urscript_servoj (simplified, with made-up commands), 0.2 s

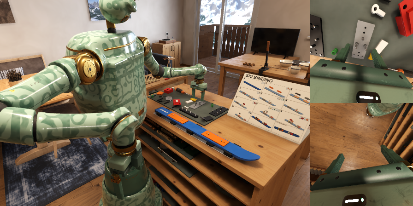R joints 11 88 -29 134 100 -90 73, 282 -371 175, 1 0 -100, -1 100 0, 110. L joints 0 46 14 90 86 -120 95, 337 536 69, 0 -1 -100, -90 44 0, 65. Torso joints 438. Base. Camera 534 -732 653, -35 83 -44, 93 37 -4
right: servoj([0.1871, 1.5438, -0.4998, 2.3402, 1.7460, -1.5760, 1.2724])
right: rq_move(0)
left: servoj([-0.0015, 0.7948, 0.2398, 1.5720, 1.5060, -2.0862, 1.6625])
left: rq_move(105)
set_torso([0.438])
set_base([0.000, 0.000, 0.0000])

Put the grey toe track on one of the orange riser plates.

right: servoj([0.1873, 1.5432, -0.4997, 2.3402, 1.7463, -1.5769, 1.2729])
left: servoj([0.0038, 0.7772, 0.2327, 1.5421, 1.4658, -2.0503, 1.6231])
set_base([0.000, 0.000, -0.0001])
